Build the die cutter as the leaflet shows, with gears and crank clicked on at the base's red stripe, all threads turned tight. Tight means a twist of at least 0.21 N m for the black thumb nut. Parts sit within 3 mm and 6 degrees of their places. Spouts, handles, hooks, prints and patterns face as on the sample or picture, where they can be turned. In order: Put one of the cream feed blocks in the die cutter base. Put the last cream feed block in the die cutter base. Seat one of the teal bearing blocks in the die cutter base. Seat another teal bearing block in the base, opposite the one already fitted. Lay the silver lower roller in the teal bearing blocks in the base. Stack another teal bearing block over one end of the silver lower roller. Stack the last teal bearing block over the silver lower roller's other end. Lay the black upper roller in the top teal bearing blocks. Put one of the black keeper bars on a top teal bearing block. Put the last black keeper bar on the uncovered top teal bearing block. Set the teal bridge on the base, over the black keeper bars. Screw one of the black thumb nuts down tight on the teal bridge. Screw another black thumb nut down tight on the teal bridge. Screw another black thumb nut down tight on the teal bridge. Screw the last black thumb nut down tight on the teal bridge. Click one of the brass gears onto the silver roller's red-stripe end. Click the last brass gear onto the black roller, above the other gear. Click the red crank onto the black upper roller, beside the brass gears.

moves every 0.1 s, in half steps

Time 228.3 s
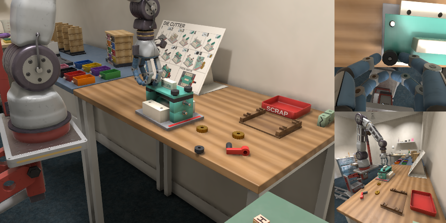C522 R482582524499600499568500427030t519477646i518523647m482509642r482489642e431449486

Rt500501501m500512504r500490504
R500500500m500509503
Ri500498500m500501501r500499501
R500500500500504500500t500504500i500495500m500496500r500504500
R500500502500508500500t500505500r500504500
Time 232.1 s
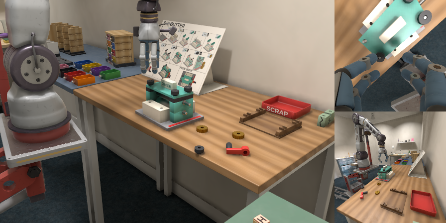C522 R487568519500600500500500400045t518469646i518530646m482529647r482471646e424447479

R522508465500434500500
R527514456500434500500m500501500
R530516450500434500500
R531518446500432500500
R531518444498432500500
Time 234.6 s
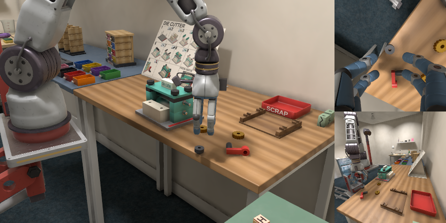C522 R526592451500600500517500599045t518470647i518530646m482530646r482470646e461460461

R506534491
R502520498
R500506500
hold
hold
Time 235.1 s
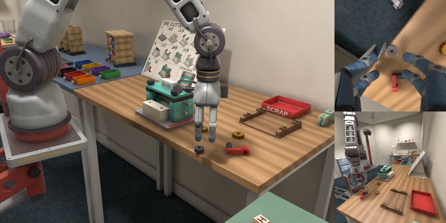C522 R526596451499600500516500599045t518470647i518530646m482530646r482470646e464462460

R500510500t500503500i500497500m500497500r500503500
R502524502t500506498i500491498m500491498r500509498
R503538505t500501500i500499500m500499500r500501500
R503546505t500503500i500496500m500496500r500504500
R502546502t500499501i500502501m500502501r500498501
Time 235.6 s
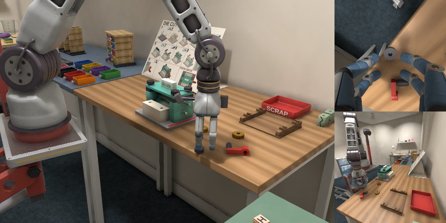C522 R527604452499600500516500599036t518474646i518526646m482526646r482474646e469465459

R500538500
R500526500
R500518500
R500510500m500501500r500499500
hold
hold
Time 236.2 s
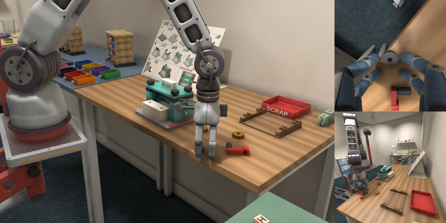C522 R527609452500600500516500599038t518473646i518527646m482527646r482473646e474468459

Rt500503500i500497500m500497500r500503500
Rt500507500i500494500m500494500r500506500
Rt500510500i500490500m500490500r500510500
Ri500492500m500492500r500508500
Rt500503499i500495499m500495499r500505499
Rt500506498i500490497m500491497r500509497
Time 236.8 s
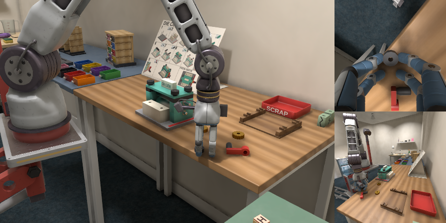C522 R527609452500600500516500599023t518481647i518521646m482518646r482482646e474468459

Rt500509496i500485495m500488495r500512495
hold
R500492500t500511496i500485495m500493497r500507497
R500476500m500497499r500503499
R500456502
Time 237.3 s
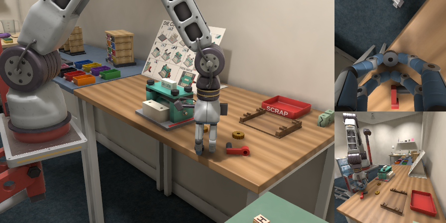C522 R527607452499600500516500599021t518483646i518519646m482507642r482493642e472467459

R498442502m500498500r500502500
R497434506
R496432512
R493434517
R490436523
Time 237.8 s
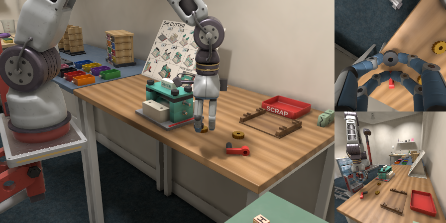C522 R526590454500600500516500599021t518483646i518519646m482507642r482493642e460459462

R489440531
R488446539
R486454540500492500500
R483462542500478500500
R483470544500460502500
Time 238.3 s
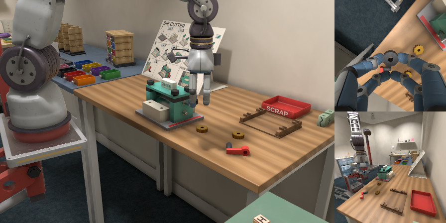C522 R522576464500600499509501600021t518483646i518519646m482507642r482493642e449453466

R482474550500444502500
R481478558500434500500
R477480567502432500500
R471484580502432502500
R467488592500432500500
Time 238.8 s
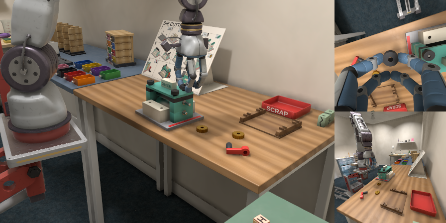C522 R516571481499600499452500588021t518483646i518519646m482507642r482493642e441451472

R464492600500432500500
R463492604502432500500
R463492604502432502500
R463492604500432502500
R463492604502432500500
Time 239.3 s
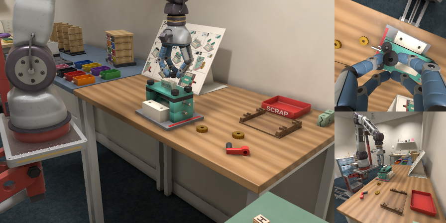C522 R507568508499600499409500541021t518483646i518519646m482507642r482493642e436450480

R461492603502432500500
R463492604502432500500
R463492604502432502500
R468498590502438502500
R475506571502448500500
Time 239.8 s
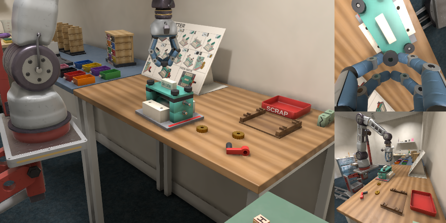C522 R497567536499600499402499479021t518483646i518519646m482507642r482493642e434451488

R484518548502466500500
R492530525
R496528510
R498514502
hold
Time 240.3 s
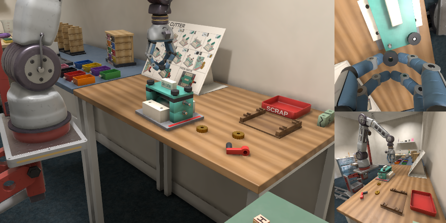C522 R494572542499600499406499465021t518483646i518519646m482507642r482493642e437452493

hold
hold
R505512495
R508526489
R508530487
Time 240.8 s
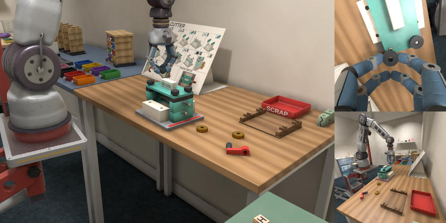C522 R495575541499600500406499465021t518483646i518519646m482507642r482493642e438453494

R504524490
R503514494
R500504498
hold
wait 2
R500504500
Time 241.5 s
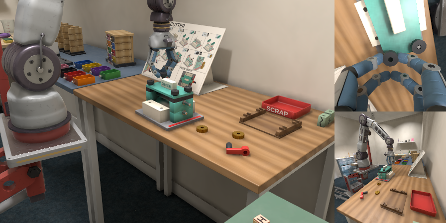C522 R496578540499600500406499465021t518483646i518519646m482507642r482493642e440454494

R500508500
R500512500
R500512500
R500510500
R500510500
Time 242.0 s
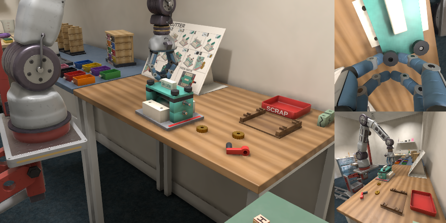C522 R496581540499600500406499465021t518483646i518519646m482507642r482493642e441454495

R500512500
R500510500
R500506500t500509497i500484495
R500500500
hold
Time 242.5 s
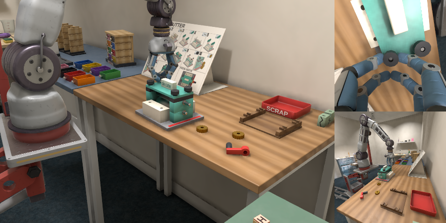C522 R495582540499600500406499465021t518483646i518520646m482507642r482493642e442455496

hold
hold
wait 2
R504502501500516500500
R508502501500534500500
R510502502500554500500
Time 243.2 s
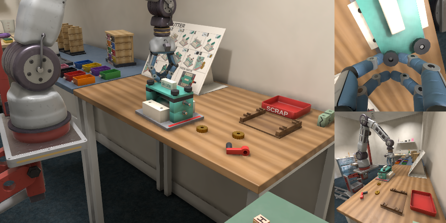C522 R496582540499600499403499476021t518483646i518520646m482507642r482493642e442455496

R512500500500572500500
R512500498500578500500
R512502498500574498500
R509502497500546498500
R502502498500516500500
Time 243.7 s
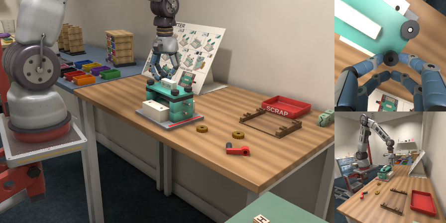C522 R499582540500600499407500536021t518483646i518520646m482507642r482493642e443455496

hold
R500502500500500500500
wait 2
R500500502t500507497i500488496
R501500506500500500500t500502499i500496499m500499500r500501500
R505500517t500499500i500501500m500501500r500499500
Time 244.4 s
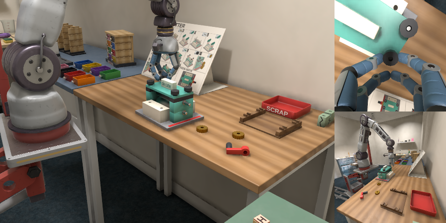C522 R499582540499600499407500538022t518482646i518520646m482507643r482493643e444456496

R507502530
R495502532i500501500m500501500r500499500
R480500523t500498500i500503500m500506501r500494501
R481498493t500496500i500504500m500511502r500489502
R486500463m500512503r500488503
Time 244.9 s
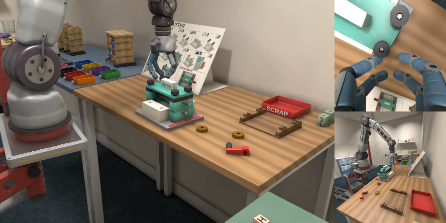C522 R497582544500600500407500537030t517477647i518524646m482515644r482485644e443456499

R480500448t501497500i500501500m500508502r500492502
R476502450i500499500
R507502459t501507499
R545500473
R544500505
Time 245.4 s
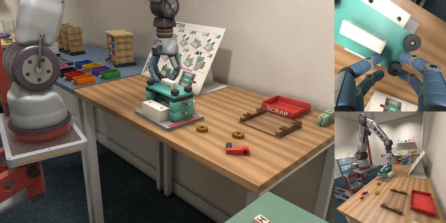C522 R500582534499600500407499537029t518478646i518523646m482524646r482480645e443454493

R523500536t500499500m500499500r500499500
R521502548t500499500r500499501
R525500548i500493499
R491500541i500490498
R455500527i500492499
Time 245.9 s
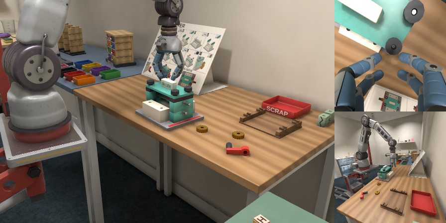C522 R500582545499600499407500538030t518477646i518523646m482521646r482479646e446457499

R456500495i500498500m500501501r500499500
R479500464i500501501
R481500452m500501500
R475502452m500501500r500499500
R507500459t501507499i500501500
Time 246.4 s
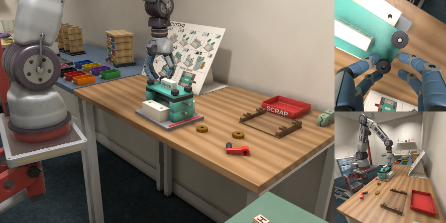C522 R494582536500600500407500537031t518475647i518522647m482522646r482478646e440454494

R545500473t501506499
R544500505t500501500
R521500536
R521500548
R525500548i500494499
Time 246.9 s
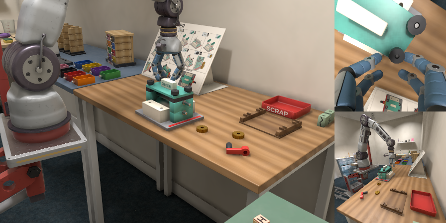C522 R503582541499600499407499537037t518478647i518530648m482523647r482477646e446456497

R491500541i500490498
R455500527i500492498
R456500495i500498499
R479500464i500501500
R481500452
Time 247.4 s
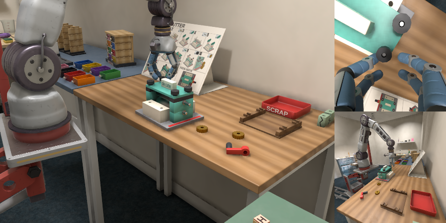C522 R496582541500600500407500537034t518472648i518522646m482523647r482477646e443455497

R475502452
R507500459t501507498
R545500473
R544500505t500501500
R521500536
